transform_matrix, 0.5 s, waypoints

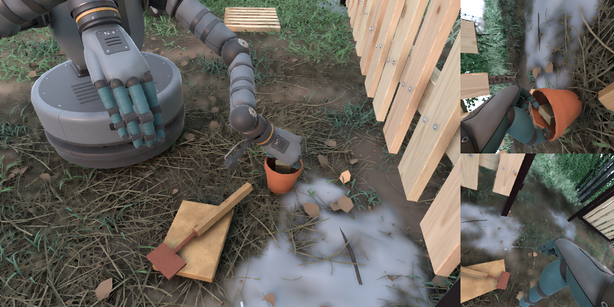R 543 -70 400, 0 0 -100, 100 0 0, 96, tips 15 -12 123, 21 106 124, 4 106 125, -13 107 122, -28 104 102. L 499 310 98, -39 53 -76, -89 -43 16, 33, tips 16 -12 124, 15 -74 125, 7 -45 64, -10 -42 57, -22 -42 52. Camera 975 -186 682, -64 42 -64, 55 84 0
right matrix: -0.001 1.000 -0.002 0.543 1.000 0.001 -0.002 -0.070 -0.002 -0.002 -1.000 0.400; gripper: 0.096; thumb: 0.015 -0.012 0.123; index: 0.021 0.106 0.124; middle: 0.004 0.106 0.125; ring: -0.013 0.107 0.122; little: -0.028 0.104 0.102
left matrix: 0.236 -0.890 -0.391 0.499 -0.737 -0.426 0.525 0.310 -0.634 0.164 -0.756 0.098; gripper: 0.033; thumb: 0.016 -0.012 0.124; index: 0.015 -0.074 0.125; middle: 0.007 -0.045 0.064; ring: -0.010 -0.042 0.057; little: -0.022 -0.042 0.052

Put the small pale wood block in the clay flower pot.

right matrix: -0.001 1.000 -0.001 0.542 1.000 0.001 -0.001 -0.070 -0.001 -0.001 -1.000 0.400
left matrix: 0.236 -0.889 -0.392 0.527 -0.737 -0.427 0.524 0.310 -0.634 0.166 -0.756 0.181; thumb: 0.015 -0.014 0.124; index: 0.015 -0.080 0.125; middle: 0.006 -0.043 0.073; ring: -0.010 -0.041 0.063; little: -0.021 -0.039 0.058
